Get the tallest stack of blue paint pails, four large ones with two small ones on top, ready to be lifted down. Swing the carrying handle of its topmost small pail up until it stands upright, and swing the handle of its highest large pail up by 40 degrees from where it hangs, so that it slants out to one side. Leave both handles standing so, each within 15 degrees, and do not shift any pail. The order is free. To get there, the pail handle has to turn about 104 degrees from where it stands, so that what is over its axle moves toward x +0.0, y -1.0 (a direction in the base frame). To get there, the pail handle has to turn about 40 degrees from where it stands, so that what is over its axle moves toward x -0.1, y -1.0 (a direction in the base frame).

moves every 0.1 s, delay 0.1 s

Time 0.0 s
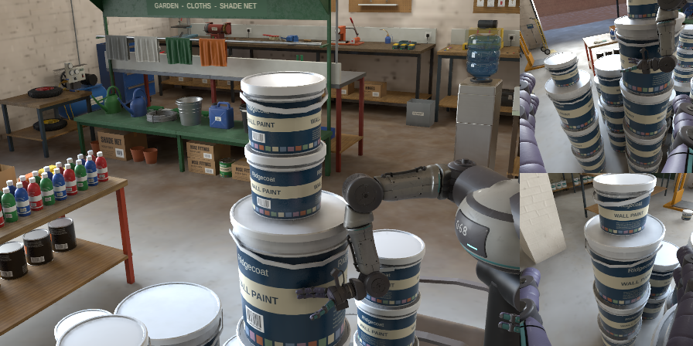C519 R517695565405517475473495596083t500450596i508549597m492549597e552633586 L595638460431507572572520567083t500550596i508451597m492451597e629588459

hold
R501492496500504500500
R502480488499511499500
R507471481498515497500
R513467477498516494500
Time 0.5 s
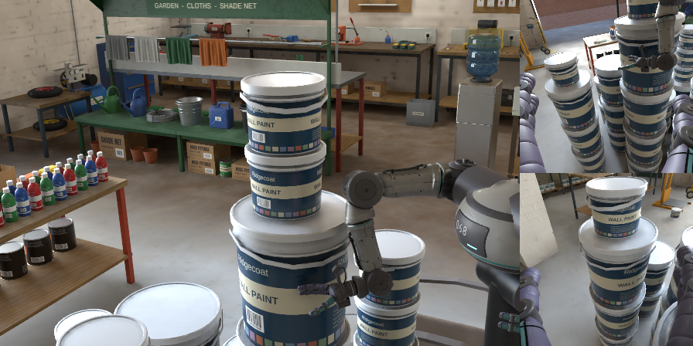C519 R518690562403518484484496599083t500450596i508549597m492549597e552630585 L595638460431507572572520567083t500550596i508451597m492451597e628588459

R520467476497514492500
R525469476496512491500
R523475482496512490500
R517481491496512489500
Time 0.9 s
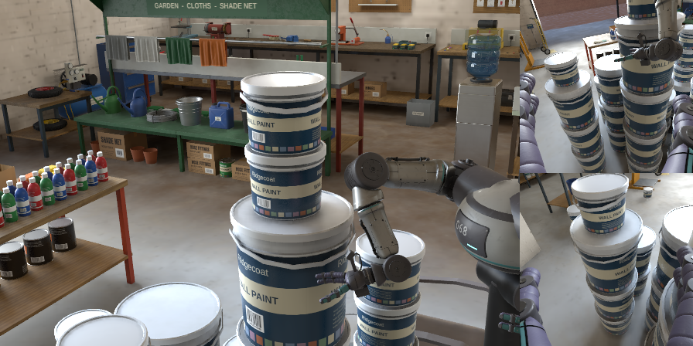C519 R527677552405530503503502600083t500450596i508549597m492549597e553620581 L595638460431507572572520567083t500550596i508451597m492451597e628588459

R509486501496513490500
R501490508497514490500
R496492513499514489500
R494492516500513489500
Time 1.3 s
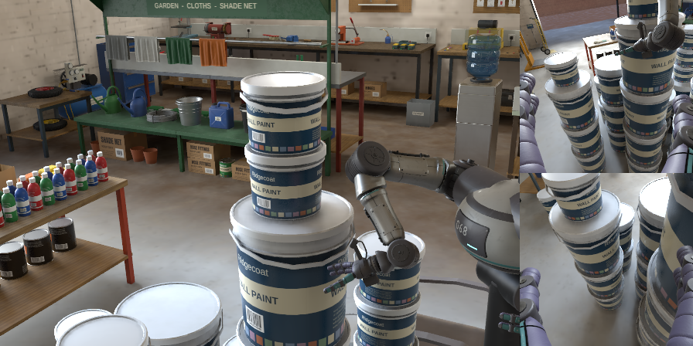C519 R530671553412544519523505597083t500450596i508549597m492549597e554615583 L595638460431507572572520567083t500550596i508451597m492451597e628588459

R494494515500510490500
R496495513500508491500
R498497509500505493500
R499498504
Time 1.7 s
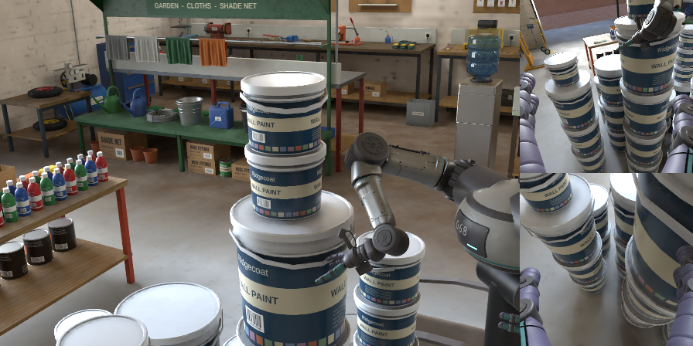C519 R528669559423556531537500593083t500450596i508549597m492549597e555612590 L595638460431507572572520567083t500550596i508451597m492451597e628588459

hold
hold
R498515506
R496528512
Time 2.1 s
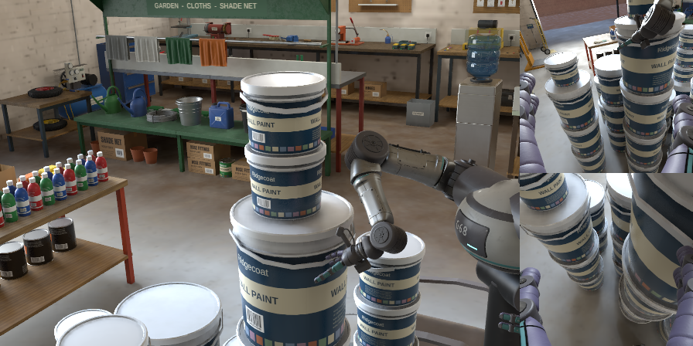C519 R528669560424557531538500593083t500450596i508549597m492549597e555611591 L595638460431507572572520567083t500550596i508451597m492451597e628588459

R494528515
R494521515
R495511513
R497502509
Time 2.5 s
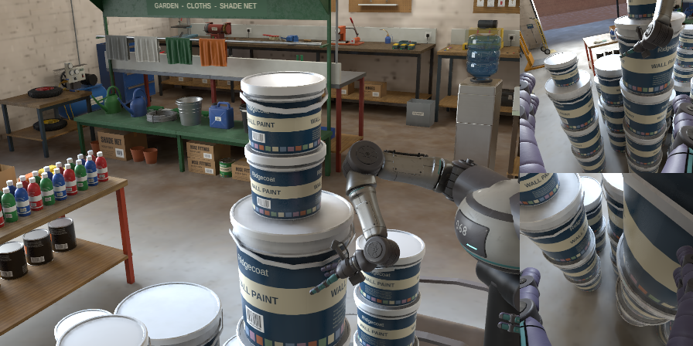C519 R525680566424557531538500593083t500450596i508549597m492549597e553617593 L595638460431507572572520567083t500550596i508451597m492451597e628588459

R498491503
R500484498
R501479496
R501477496
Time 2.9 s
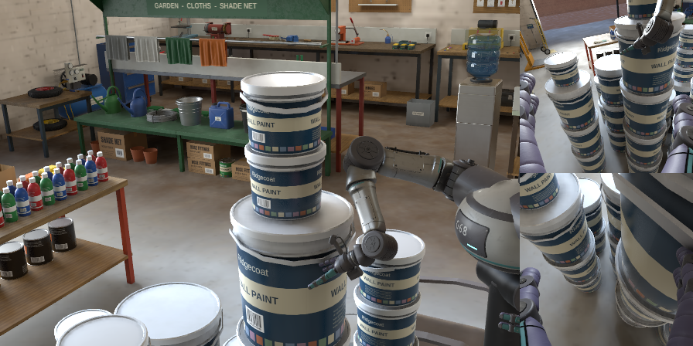C519 R525676567424557531538500593083t500450596i508549597m492549597e554615595 L595638460431507572572520567083t500550596i508451597m492451597e628588459

R501476497
R501475499
R500475500
R500476502
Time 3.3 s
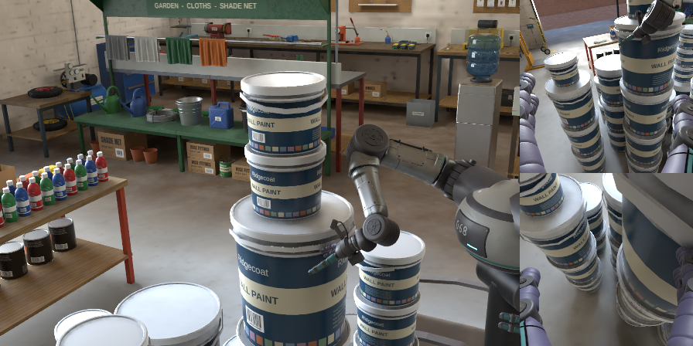C519 R525666566424557531538500593083t500450596i508549597m492549597e556609597 L595638460431507572572520567083t500550596i508451597m492451597e628588459

R500476503
R499476504
R499478505i500501500
R499481506i500501499
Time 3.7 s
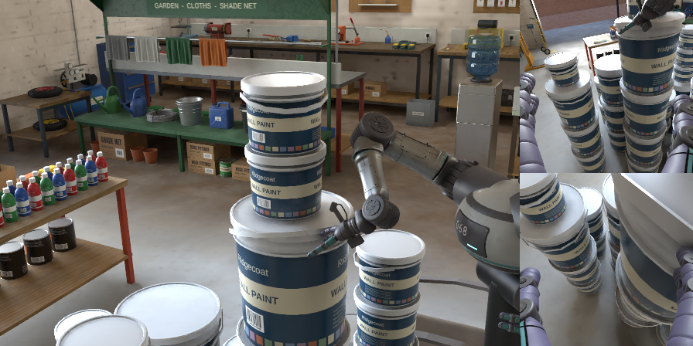C519 R524656567424557531538500593083t500450596i508549597m492549597e559603601 L595638460431507572572520567083t500550596i508451597m492451597e628588459

R499486505
R500490504i500501499
R500494502
Ri500502500
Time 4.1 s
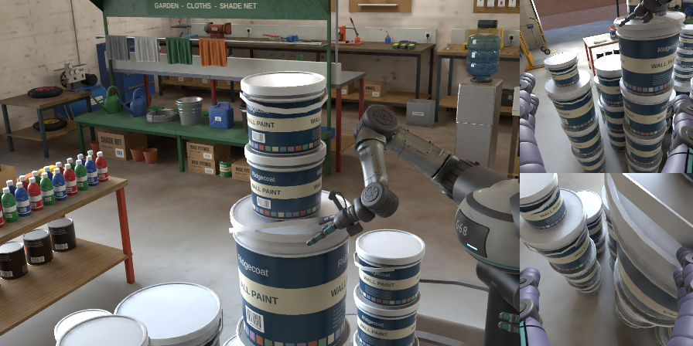C519 R524650569424557531538500593083t500450596i508549596m492549597e562600604 L595638460431507572572520567083t500550596i508451597m492451597e628588459

hold
hold
R503501496500500501500
R506502489
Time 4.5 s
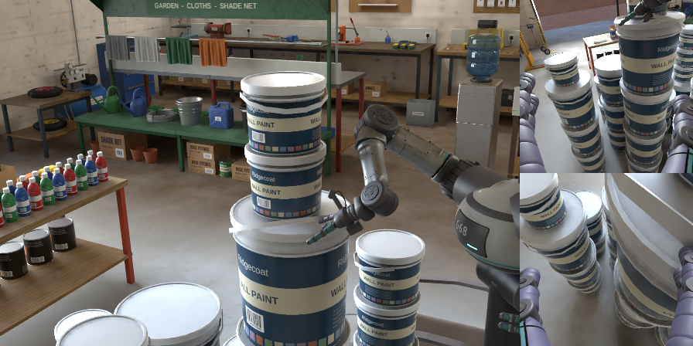C519 R524650569424557531538500592083t500450596i508550597m492549597e562599604 L595638460431507572572520567083t500550596i508451597m492451597e628588459

R510503478i500499500
R512501472499501499500
R510482481497505497500
R506460496494510495500
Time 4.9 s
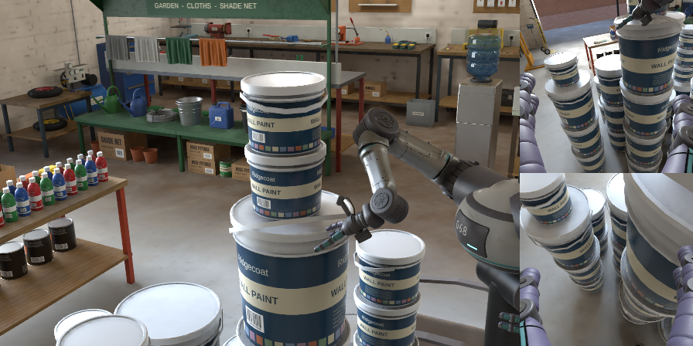C519 R528650560425558532539500592083t500450596i508549597m492549597e561599596 L595638460431507572572520567083t500550596i508451597m492451597e628588459

R507449509492511492500
R510449514491509490500 L501499502
R512450516489504489500e517490529
R513451516488500490500e517494532
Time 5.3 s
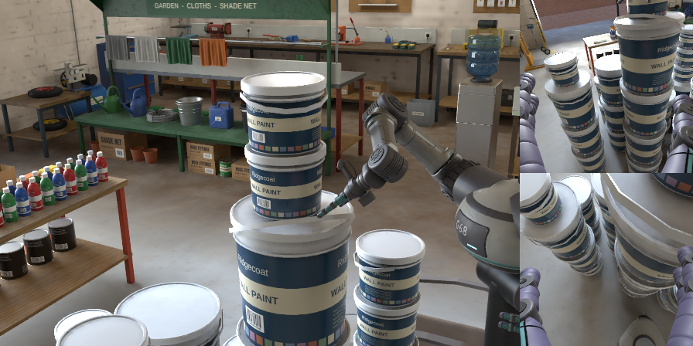C519 R532630563437570534552506585083t500450596i508549597m492549597e567591601 L595638461431507572572520567083t500550596i508451597m492451597e628588459

R512451517487495493500
R511450517487492497500
R508450517488489502500
R504451516490488507500
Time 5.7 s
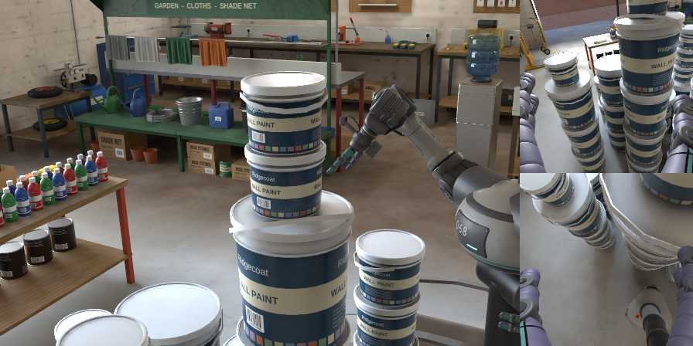C519 R537609570442580514545518587083t500450596i508549597m492549597e575589614 L595638460431507572572520567083t500550596i508451597m492451597e629588459

R501451516493488511500
R499451518496489513500
R499453522498491515500
R499456524499493515500
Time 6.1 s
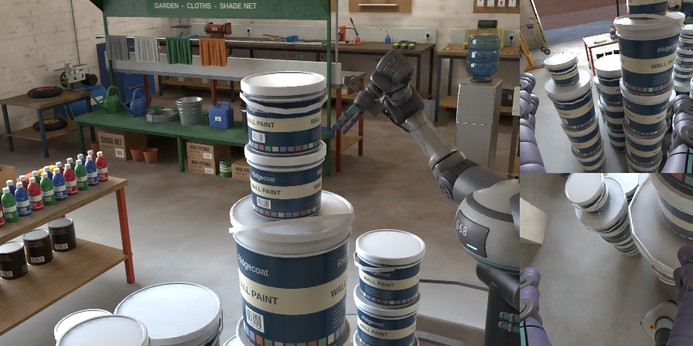C519 R537588577429570495526532591083t500450596i508549597m492549597e581589622 L595638460431507572572520567083t500550596i508451597m492451597e629588459

R500463523501496512500
R500472519501498509500
R500485510501499505500
R500495503
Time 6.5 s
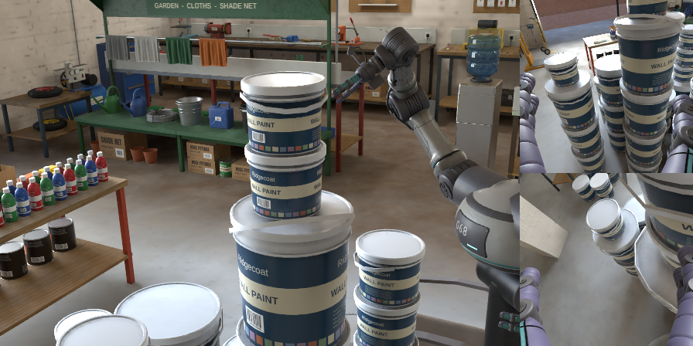C519 R537573586419557491515535592083t500450596i508549597m492549597e586589625 L595638460431507572572520567083t500550596i508451597m492451597e629588459

hold
hold
R494513504
R489525508
R487526510
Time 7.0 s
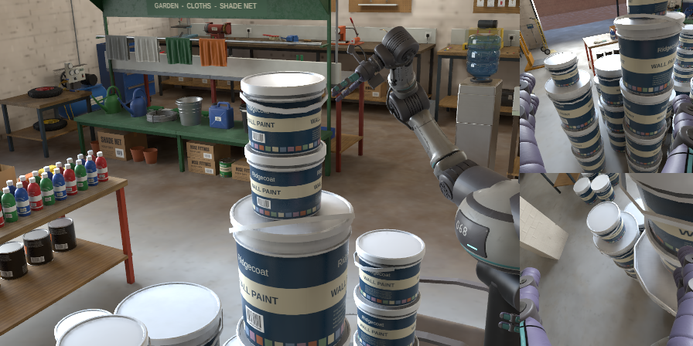C519 R536575587418557492515535593083t500450596i508549597m492549597e586590626 L595638460431507572572520567083t500550596i508451597m492451597e629588459

R487520510
R489511508
R492502505
R496492500
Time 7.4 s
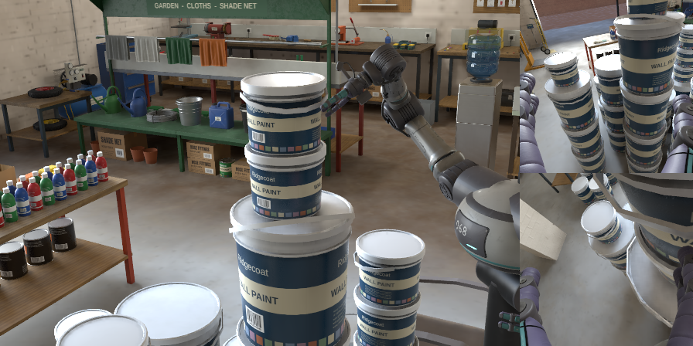C519 R531583591418557491515535593083t500450596i508549597m492549597e584596631 L595638461431507572572520567083t500550596i508451597m492451597e629588459

R500484496
R502481496
R501482497
R500483499
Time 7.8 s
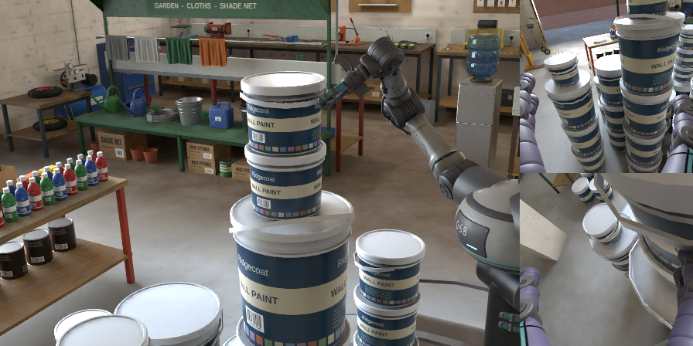C519 R530578590418557492515535593083t500450596i508550597m492549597e584593628 L595638460431507572572520567083t500550596i508451597m492451597e629588459

R500483500
R500483501
R500484503i500499501
R499483505
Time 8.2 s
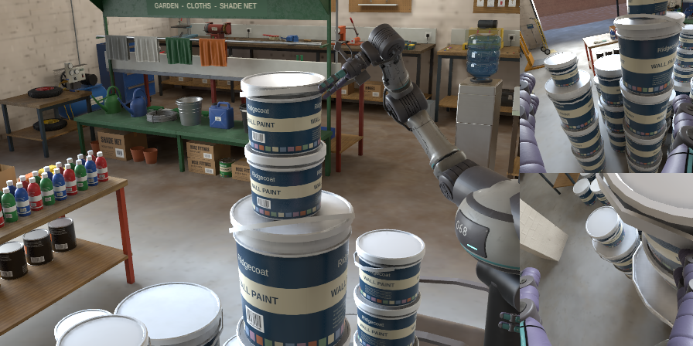C519 R530571590418557491515535593083t500450596i508550596m492549597e584589624 L595638460431507572572520567083t500550596i508451597m492451597e629588459

R499483506500500501500
R498483508499500503500i500499500
R497482512499500506500
R496482515500500507500
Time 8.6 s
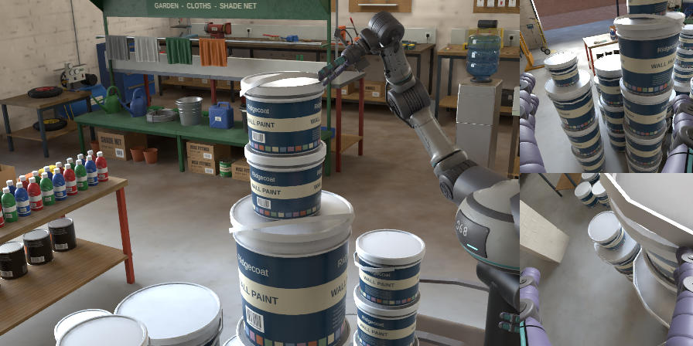C519 R529564592417556491514536592083t500450596i508548597m492549597e585586621 L595638460431507572572520567083t500550596i508451597m492451597e629588459

R496484516500500507500
R496486518499500507500
R496487519499500507500i500501499
R496489519499500506500i500502499
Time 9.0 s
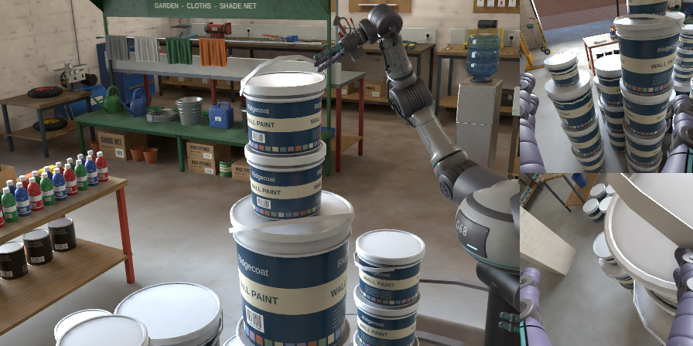C519 R528557599412547491510538592083t500450596i508548597m492549597e586585621 L595638460431507572572520567083t500550596i508451597m492451597e629588459

R497492518499500506500
R498495516500500505500
R498496514500500504500i500502499
R498497510500500503500i500502499
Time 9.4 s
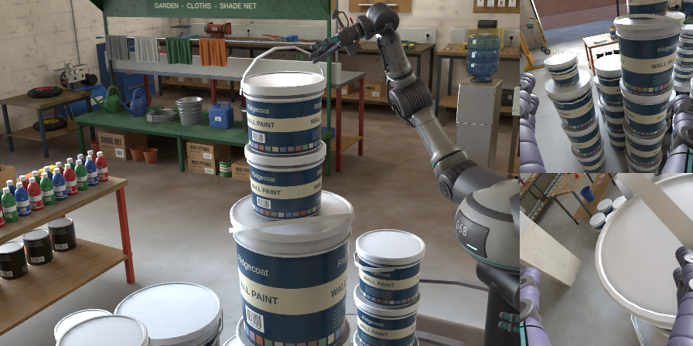C519 R526553606408539490507539592083t500450596i508548597m492549597e587586623 L595638460431507572572520567083t500550596i508451597m492451597e629588459

R499499507500500502500e496505503
hold
R499500501i500502500
hold
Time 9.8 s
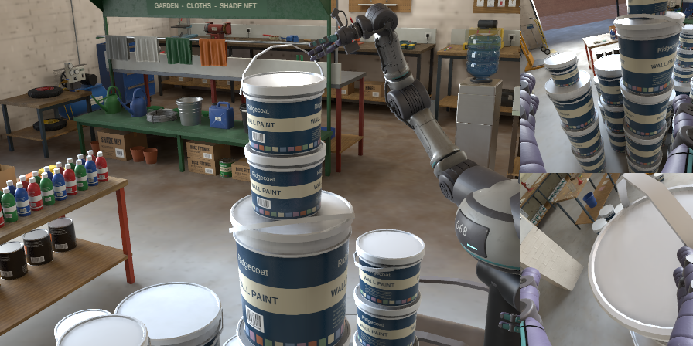C519 R526553609407536490506539592083t500450596i508549596m492549597e586588624 L595638460431507572572520567083t500550596i508451597m492451597e629588459

hold
R502500495500500501500
R504500488i500499500
R507499477
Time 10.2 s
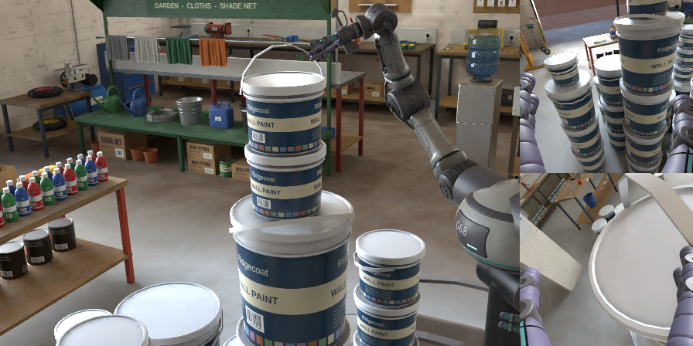C519 R526553609407536490505539592083t500450596i508551596m492549597e586588624 L595638460431507572572520567083t500550596i508451597m492451597e629588459

R509499467500500499500
R510499462500500495500
R509499461501500490500
R509499461501500488500
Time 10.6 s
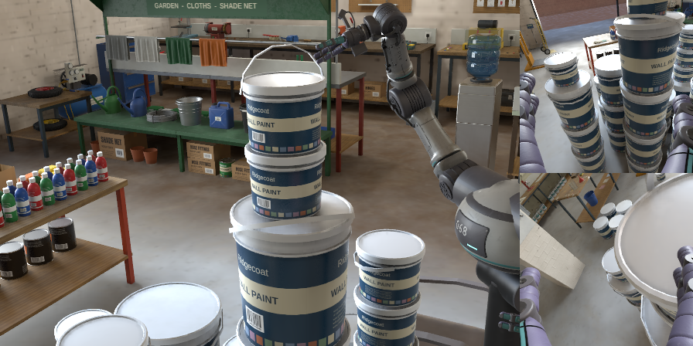C519 R529552596408538490507539592083t500450596i508549597m492549597e586585620 L595638460431507572572520567083t500550596i508451597m492451597e629588459

R509499462501500487500
R509499463502500487500
R509499465502500489500
R506500478501500493500
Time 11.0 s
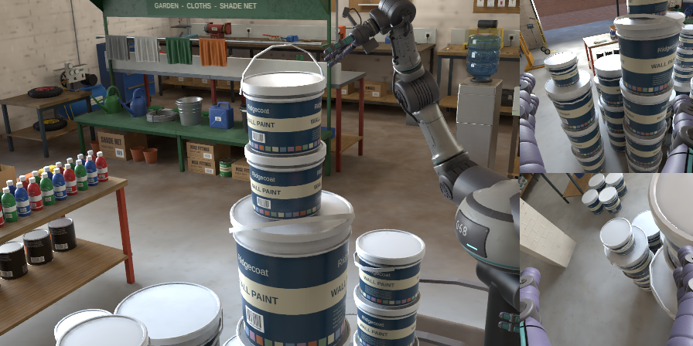C519 R533552580417555491514535592083t500450596i508549597m492549597e586578604 L595638460431507572572520567083t500550596i508451597m492451597e629588459

R502500492
hold
hold
hold
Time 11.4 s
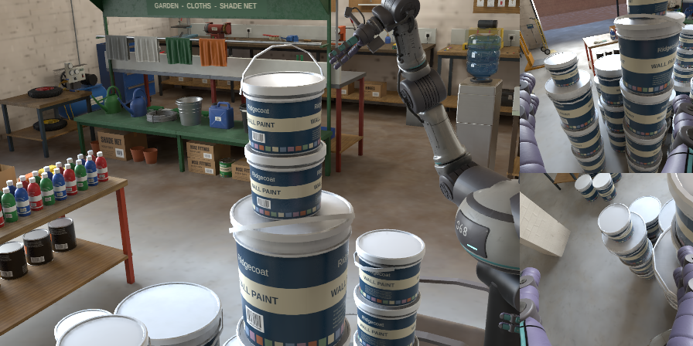C519 R534552574420560492516534593083t500450596i508549597m492549597e587576596 L595638460431507572572520567083t500550596i508451597m492451597e629588459

hold
hold
R501499500
hold
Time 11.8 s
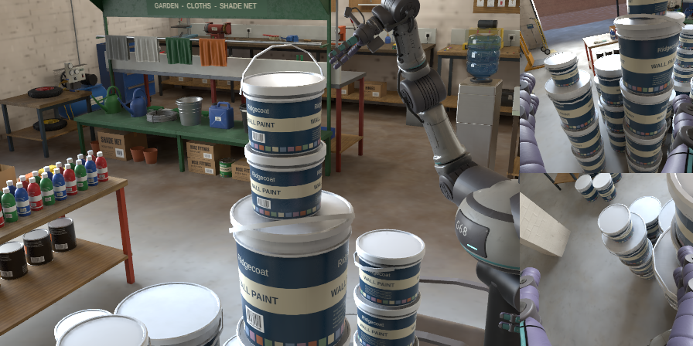C519 R534552574420560492516534593083t500450596i508549597m492549597e587576596 L595638460431507572572520567083t500550596i508451597m492451597e629588459

hold
hold
hold
hold
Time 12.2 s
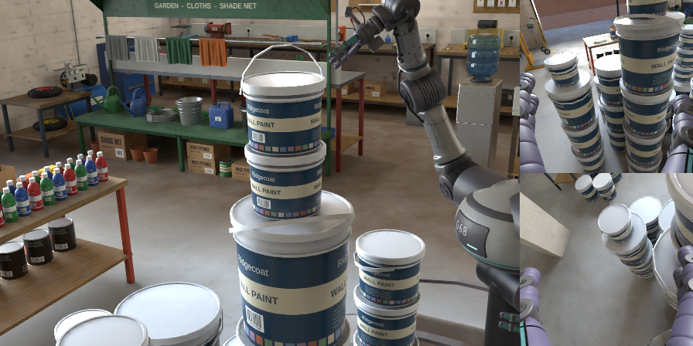C519 R534552574420560492516534593083t500450596i508549597m492549597e587576596 L595638460431507572572520567083t500550596i508451597m492451597e629588459

hold
hold
hold
hold
